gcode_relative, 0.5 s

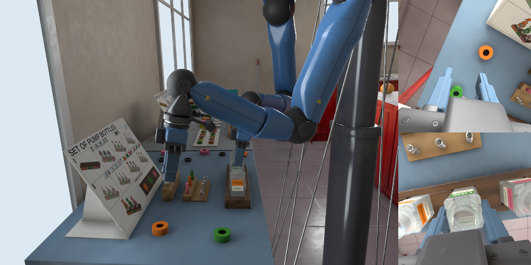R 286 -82 108, 20 -6 -98, -27 -96 0, 51. L 553 216 210, 21 0 -98, 0 -100 0, 40. Base. Camera 584 927 499, -15 -95 -26, -98 17 -5

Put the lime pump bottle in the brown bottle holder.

T1 G91 G1 X0.2 Y-0.1 Z-11.2 A0.0 B0.0 C0.0 S40.3
